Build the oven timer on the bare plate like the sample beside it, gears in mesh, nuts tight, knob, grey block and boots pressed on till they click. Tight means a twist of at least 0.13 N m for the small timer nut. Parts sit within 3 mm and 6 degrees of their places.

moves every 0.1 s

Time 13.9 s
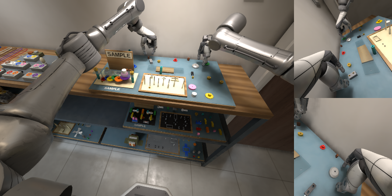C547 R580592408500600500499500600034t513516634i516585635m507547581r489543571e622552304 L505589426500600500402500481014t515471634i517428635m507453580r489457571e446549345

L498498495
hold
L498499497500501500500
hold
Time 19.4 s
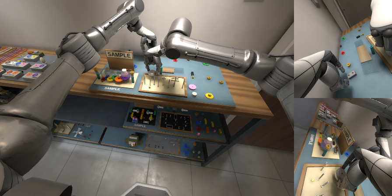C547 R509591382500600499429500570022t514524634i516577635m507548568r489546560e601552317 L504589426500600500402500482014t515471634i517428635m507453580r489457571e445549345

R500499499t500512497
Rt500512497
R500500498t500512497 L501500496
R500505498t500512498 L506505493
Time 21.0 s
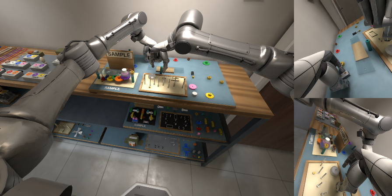C547 R517583379500600500431500572033t513517634i516585636m507547577r489544568e607549314 L508600423500600500401500483014t515471634i517429635m507453580r489457571e443556344

R545480484500505500500r500500503
R548485484500506500500m500500502r500500502e536491475
R548488484499506499500e535489473 Li499498500
R548489483499505499500
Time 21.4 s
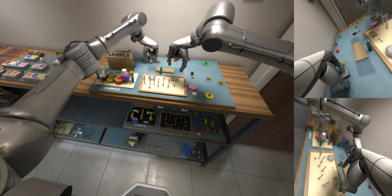C547 R537578372500600501437499578033t513517634i516585636m507547580r489544571e623545304 L508600423500600500401500483014t515471634i516429635m507453580r489457571e443556345

R548489483499505500500m500500501 Li499497500
R549488484499506500500
R548488484499506500500
R547490484500506500500
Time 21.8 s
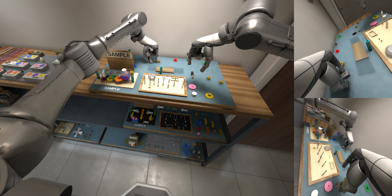C547 R555573366499600500443499582033t513517634i516585636m507547580r489544571e636542289 L508600423500600500401500483014t515471634i516429635m507453580r489457571e443556345

R544491485500505499500
R536496487499504499500 Li499497500
R525501491499503499500 Lt500500499i500496500
R512502495
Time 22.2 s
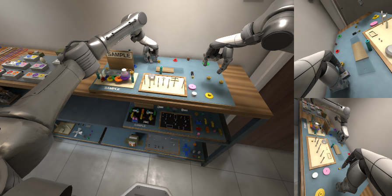C547 R572572361500600500449500586033t513517634i516585636m507547580r489544571e644540277 L508600423500600500401500483015t515471634i516428635m507453580r489457571e443556345

Li500497501
R499499500500500500500 L499501498t500496499i500501500
Lt501491499i501506499m500500497r500500498
Lt501492499i501507499m500500496r500500497
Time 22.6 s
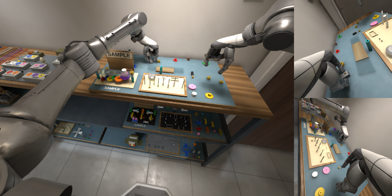C547 R572572361500600500449500586033t513517634i516585636m507547580r489544571e645540276 L508600423500600500401500483008t516465633i517430635m507453578r489457570e443556345

L499498498t500491498i501509498r500500497
L498496498t500493498i501509498m500500497r500500497
Lt500493498i501508498m500500497r500500497
L498497498t500493498m500500497r500500497
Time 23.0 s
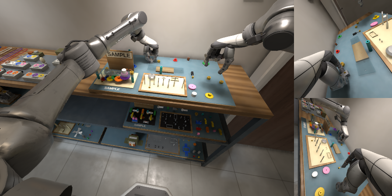C547 R572572361500600500449500586033t513517634i516585636m507547580r489544571e645540276 L508599423500600500401500483003t517462632i517434634m507453574r489457566e443556344

Lt500492498m500500497r500499497
Lt500492498i501507498m500500497r500499497
Lt500492498i501508498m500500497r500499497
Lt500492498m500500497r500499497
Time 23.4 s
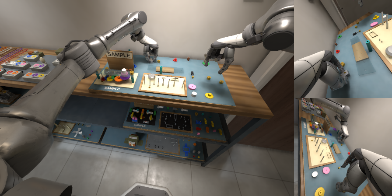C547 R572572361500600500449500586033t513517634i516585636m507547580r489544571e645540276 L508599423500600500401500483002t517462633i517434634m507453571r489455563e443555344

Lt500492498m500499498
L499497498t500491498i501509498m500499498r500499499
L500488497t500491497i501509497m500499499r500498499
L501478495501497500500t500490497i501510497m500499499
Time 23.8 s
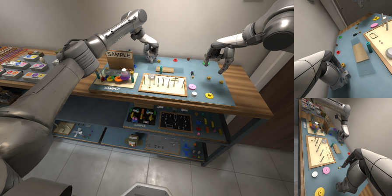C547 R572572361500600500449500586033t513517634i516585636m507547580r489544571e645540276 L508598423500600499401499483003t517462633i517434635m507452568r489454560e443555344

L506472488501492500500t501490497
L510473481500487500500t501490497
L513480476500483500500t500490497
L515488475500482499500t500490497
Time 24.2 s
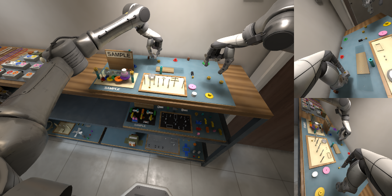C547 R572572361500600500449500586033t513517634i516585636m507547580r489544571e645540276 L512587417499600500406499466003t517462633i517434635m507451568r489453560e433553344

L516494475500482499500t500490497
L515497476499481499500t500490497
L515498475499481500500t500490497
L515498475500482500500t500490497
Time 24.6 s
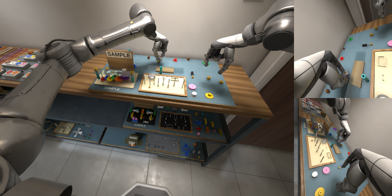C547 R572572361500600500449500586033t513517634i516585636m507547580r489544571e645540276 L519586407499600500419499442003t517462633i517434635m507451568r489453560e428554343

L515498475500482500500t500490497e502500500
L515498475500482499500t500490497e505499501
L515498475499481499500t500490497
R498500501t500501500i500498500 L516498475499481500500t500490497
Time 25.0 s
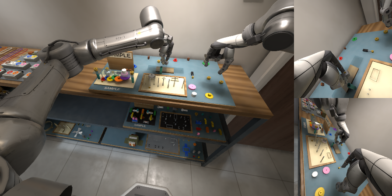C547 R572572361500600500449500586033t513517634i516585636m507547580r489544571e645540276 L526585395500600500440500420003t517462633i517434635m507451568r489453560e429554343

R495502512500503500500t500504500i500494500 L516498476500482500500t500490497
R491506525500506500500t501508500i500491500 L516498476500482500500t500490497
R487509538500509500500t501510501i500489500e479507533 L515500476500482500500t500490497
R484511547500511500500t501510500i500494499 L515503476500482500500t500490497
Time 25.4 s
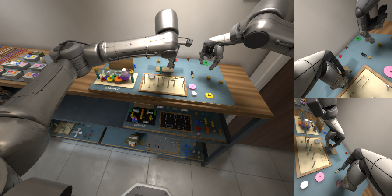C547 R568575374499600499457501590019t514525634i516574636m507547580r489544571e640541285 L533585385500600500463500407003t517462633i517434635m507451568r489453560e436554344

R483512550501512499500t500503500i500494500 L514509476500482500500t500490497
R483512550501512499500t500503500 L513515478500483500500t500490497
R483512550501512500500t500502500i500498500 L509522484499489501500t500490497
R482512551502512500500t501508498i501493498m500500498r500500498 L504523491499494501500t500490497
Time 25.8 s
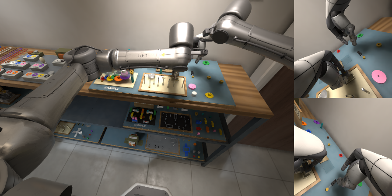C547 R562580395499600498473501596013t515530634i516570635m507547580r489544571e625545301 L538592378500600499483499401003t517462633i517434635m507451568r489453560e446559344

R482512552502512499500t500502500i500499500m499500500r500499500 L500515496t500490497
R482512551502513499500r500500501 Lt500490497
R483513550502513499500m500500501e449503532 L499499499t500490497
R485514547502512499500e446503529 Lt500490497
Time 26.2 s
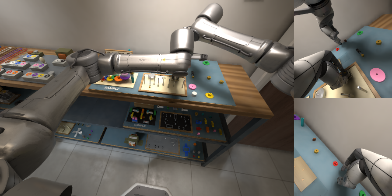C547 R555587417500600498491501600011t515531634i516570636m507547580r489544572e606548315 L539595377500600499484499401003t517462633i517434635m507451568r489453560e447561344

R488513537502509500500 Lt500490497
R491513525502506500500 Lt500490497
R496508512 Lt500490497
R499502503 Lt500490497
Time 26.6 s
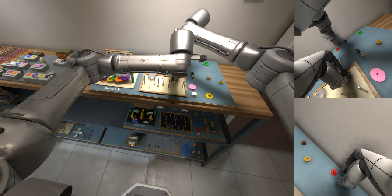C547 R552592426500600499498501600011t515531635i516570636m507547580r489544572e592550321 L539596377500600499484499401003t517462633i517434635m507451568r489453560e447561344

Lt500490497
Lt500490497
Lt500490497
Lt500490497
R499499499 L500499500t500490497
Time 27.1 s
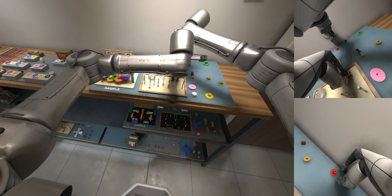C547 R552592426500600500498500600011t515531635i516570636m507547580r489544572e592550321 L539596377500600499484499401003t517462633i517434635m507451568r489453560e447561344

L500499501t499490497
R499498499 Lt499490497
R499498499 Lt499490497
Lt499490497
Lt499490497
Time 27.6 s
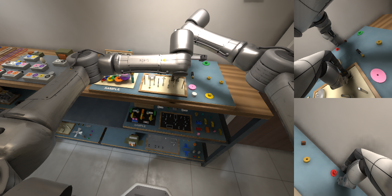C547 R552592427500600500498500600011t515531635i516570636m507547580r489544572e592550321 L539596377500600499484499401003t517462633i517434635m507451568r489453560e447561344

L500500499t499490497
L500501498501501500500t499490497
L500501497501502500500t499490497
L500502498t499490497
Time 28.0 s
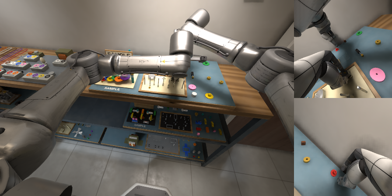C547 R552592427500600500498500600011t515531635i516570636m507547580r489544572e592550321 L539596377500600500483500402003t517462633i517434635m507451568r489453560e447562344

L500502498t499490497
L500503499t499490497
Lt499490497
L499500499t499490497
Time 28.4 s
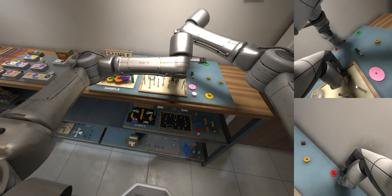C547 R552592427500600500498500600011t515531635i516570636m507547580r489544572e592550321 L539598377500600500482500402003t517462633i517434635m507451568r489453560e447563344

Lt499490497i502510497
Lt499490497
Lt499490497
Lt499494498i500506498
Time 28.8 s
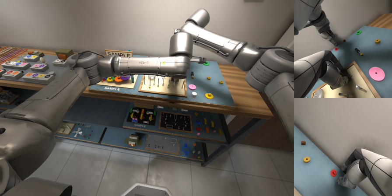C547 R552592427500600500498500600011t515531635i516570636m507547580r489544572e592550321 L539598377500600500482500402003t517462633i517434635m507451568r489453560e446563344

L500500499t500499500i500501500
Lt500501500i500499500
hold
L499500499t500501500i500499500
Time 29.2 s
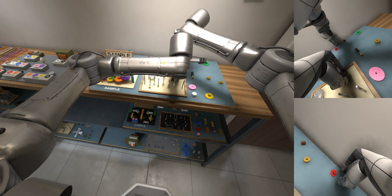C547 R552592427500600500498500600011t515531635i516570636m507547580r489544572e592550321 L539598377500600500482500402005t516463634i517433635m507451568r489453560e447563344

Lt500501500i500499500
L499495499t500504500i500496500
L500485499i500497500
L500480501t499504500m500501504r500502504e503486502
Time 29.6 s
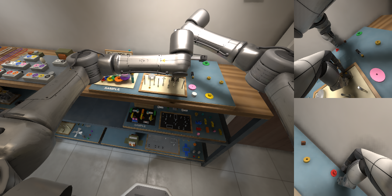C547 R552592427500600500498500600011t515531635i516570636m507547580r489544572e592550321 L539594377500600500482500402010t516467634i517429635m507451568r489453560e447562344

L501485505t499504500i499499500m500501506r500503507
L501492510m500500506r500503507
L502499513m500500503r500501506
L502503511m499500502r500501504
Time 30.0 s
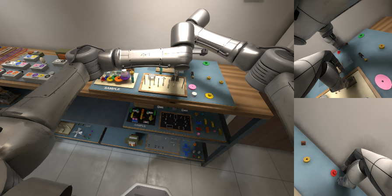C547 R552591427500600500498500600011t515531635i516570636m507547580r489544572e592550321 L540592381499600500482500402014t515470634i516428635m507452574r489456568e448558344

L501506505m499500502r500500503
L499508500m500500502r500500502
L499511499t500501501m500500502
L499514499m500500502
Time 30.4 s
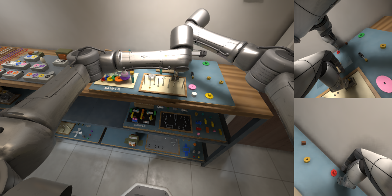C547 R552591427500600500498500600011t515531635i516570636m507547580r489544572e592550321 L540594383500600500482500402013t515469633i516428635m507453576r489456571e448560344

L499519499m500500502
L500521500t499504501m500500502
L500521500t499507502m500500502
Lt498508503m500500502
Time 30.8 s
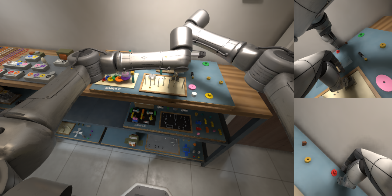C547 R552591428500600500498500600011t515531635i516570636m507547580r489544572e592551323 L540595384501600500482500402009t516466632i516428635m507453578r489456571e449561345

Lt498509503m500500502
L500520500t498510503
L500521500t498511503
L500522499t498511504
L500523499t498512504
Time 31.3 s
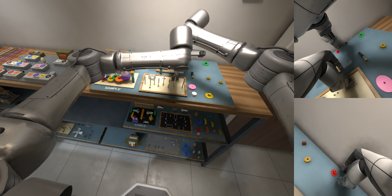C547 R552591428500600500498500600011t515531635i516570636m507547580r489544572e592551323 L540595384501600499482499402010t516467633i516428635m507453580r489456571e449561345

L500524499t498513504
L500520499t497514503
L500511499t497515503
L500504499t497516503
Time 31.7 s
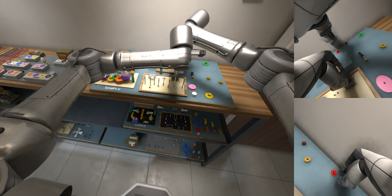C547 R552591428500600500498500600011t515531635i516570636m507547580r489544572e592551323 L540594384500600499482499402010t516467634i516428635m507453580r489456571e449560345

L499499498t497516503
L497492496e498493501
L493482495501500500500t498512501
L484473497t500499499
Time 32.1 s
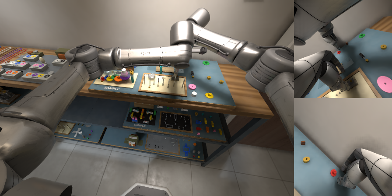C547 R552591427500600500498500600011t515531635i516570636m507547580r489544572e592550321 L539592383500600499482499402025t513481637i516428635m507453580r489456571e447557344

L470471498t502491498
R497502500 L457476498t502490498
R492506503 L450482498t501493498
R489509504 L448486497e452495493
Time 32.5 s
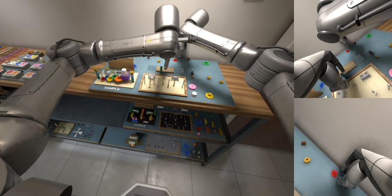C547 R551592427500600500498500600011t515531635i516570636m507547580r489544572e590551322 L523580382500600500482500402016t515473634i516428635m507453580r489456571e433553344

R490511504 L448488497e453493491
R494513502t501504500i500496500 L448488497
R498513500t501506500i500494500 L449489497
R500510498t501506500i501494500 L449489498
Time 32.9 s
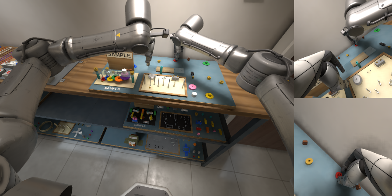C547 R548597429500600500498500600008t516533635i517568636m507547580r489544572e587553322 L504576381500600500482500402015t515471634i516428635m507453580r489456571e413551339

R500505498t501505500i501494500 L448489497
Rt501505500i501494500 L448489497
Rt500503500i500494500 L448489497
Rt500504498i500495498r500500499 L449489497
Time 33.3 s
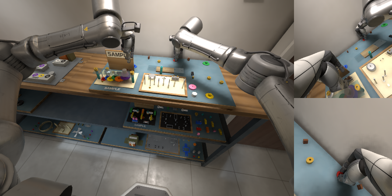C547 R548599429500600500498500600001t516538635i517562637m507547580r489544572e587554322 L480571380500600500482500402015t515471634i516428635m507453580r489456571e394549329

Rt501509497i502490496m500500497r500500497 L451491497e462491472
R500495497500501500500t501514495i502487494 L456494498e467492473
R499484494t501514495i502488495m500500496r500500497 L466498498e475495478
R493475486500501500500t501515495i502488495m500500497r500500497 L479501498
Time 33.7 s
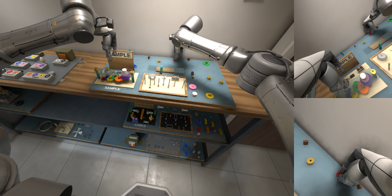C547 R548597428500600500499500600000t517538634i517561635m507547577r489544569e588553322 L461569380500600500482500402015t515471634i516428635m507453580r489456571e379545317

R484472472500502500500t501514496m500500497r500500497 L492501498
R476476461500503500500t501513496i502487495m500500497r500500497
R471482455500503500500t501513496m500500497r500500497e514492496
R469488452499503500500t501513496m500500497r500501497
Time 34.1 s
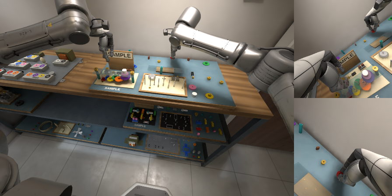C547 R538587414500600501503499600000t517539634i517561635m507548573r489544565e595549320 L459570380500600500482500402015t515471634i516428635m507453580r489456571e377545316

R468490451499504500500t501513496m500500497r500501497
R468491451499504500500t501513496m500500497
R469491452499504500500t501513496m500500497r500501498
R469490452498503500500t501513496i502487496m500501497e494493503
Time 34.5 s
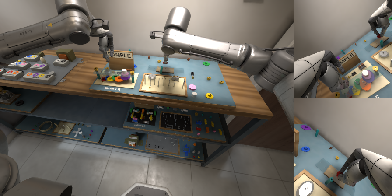C547 R525584394500600501509499600000t517539634i517561635m507548570r489545561e597549319 L459570380500600499482499402015t515471634i516428635m507453580r489456571e377545316

R468490451498503500500t501513496r500501499
R468491451499504500500t501513496r500501499
R468494452499504500500t501513496
R472499457499503500500t501513496
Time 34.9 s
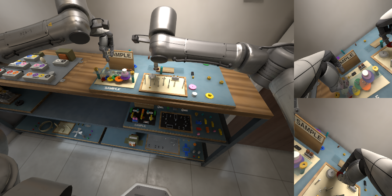C547 R511580375500600501514499599000t517539634i517561636m507549568r489546560e592546321 L459570380500600499482499402015t515471634i516428635m507453580r489456571e378545316

R480506469499502500500t501513496
R488510481t501513496
Rt501513496
R500501497499500500500t501513496
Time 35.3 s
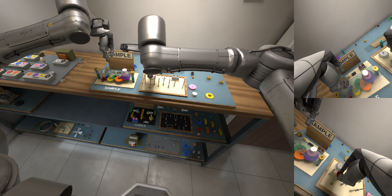C547 R506583366500600501516499599000t517539634i517561636m507549568r489546560e588548323 L459570380500600499482500402015t515471634i516428635m507453580r489456571e378545316

R501499498t501513496
Rt501513496
Rt501513496
Rt500513496
R502499499t500513496
Rt500513496 L502498498
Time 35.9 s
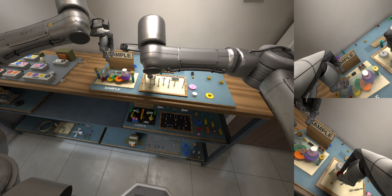C547 R506583366500600500516500599000t517539634i517561636m507549568r489546560e588548323 L459570380500600500482500402015t515471634i516428635m507453580r489456571e378545316

Rt500513496
Rt500513496
Rt500513496
Rt500513496
R501500499t500513496
R502501500t500513496
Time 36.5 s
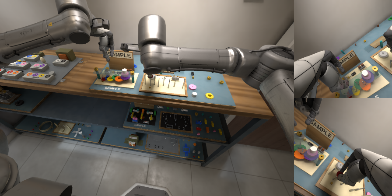C547 R506583366500600500516500599000t517539634i517561636m507549568r489546560e588548323 L459570380500600500482500402015t515471634i516428635m507453580r489456571e378545316

R502501500t500513496
R502502500t500513496e501499500
R501502499t500513496
R501502498t500513496i502486495
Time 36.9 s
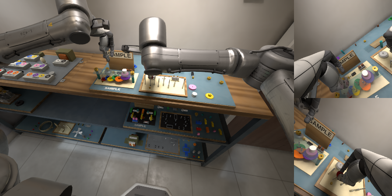C547 R506584366500600500516500599000t517539634i517561636m507549568r489546560e589548322 L459570380500600500482500402015t515471634i516428635m507453580r489456571e378545316

R500501498t500513496
Rt500513496
Rt500513496
Rt500513496
